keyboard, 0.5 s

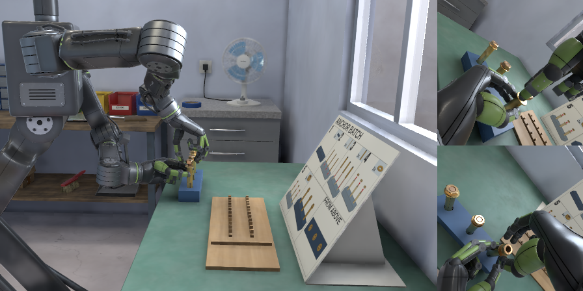R -78 318 1199, -2 100 -2, 96 2 29, 30, tips 15 24 124, 24 69 125, 6 69 125, -10 40 66, -21 40 59. L -84 361 1200, 97 14 -21, -21 0 -98, 13, tips 15 -30 124, 24 -58 125, 6 -59 125, -10 -40 65, -21 -40 58. Base. Camera 441, 0 23 97, 100 -2 0

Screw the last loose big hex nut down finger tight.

L> x13 thumb 1 -6 -3 index -1 4 -1 middle 0 3 -1 ring 0 0 -4 little 0 0 -3
